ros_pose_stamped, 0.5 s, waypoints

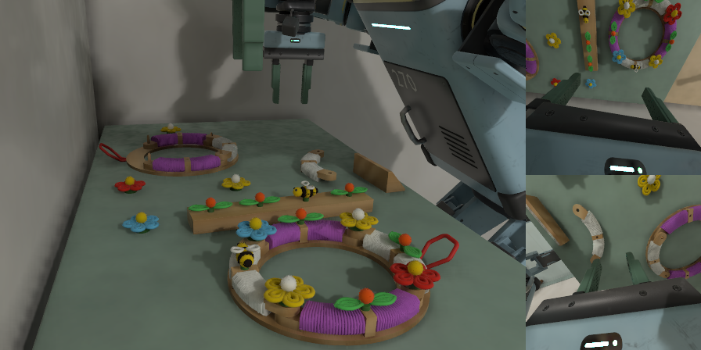R 340 -59 146, 1 0 -100, 100 -4 1, 45. L 461 276 256, 0 0 -100, 0 100 0, 110. Base. Camera 520 832 305, -14 -93 -33, -99 14 2
right_pose: {position: {x: 0.3400, y: -0.0586, z: 0.1460}, orientation: {x: 0.721, y: 0.693, z: 0.005, w: 0.004}}
right_gripper: {position: 0.0446}
left_pose: {position: {x: 0.4614, y: 0.2764, z: 0.2558}, orientation: {x: -0.001, y: 1.000, z: 0.000, w: 0.000}}
left_gripper: {position: 0.1100}
base: {forward: 0.0000, left: 0.0000, turn_left: 0.000}

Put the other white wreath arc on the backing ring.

right_pose: {position: {x: 0.3000, y: -0.0344, z: 0.0578}, orientation: {x: 0.740, y: 0.673, z: 0.006, w: 0.000}}
left_pose: {position: {x: 0.4616, y: 0.2765, z: 0.2554}, orientation: {x: -0.001, y: 1.000, z: 0.000, w: 0.000}}
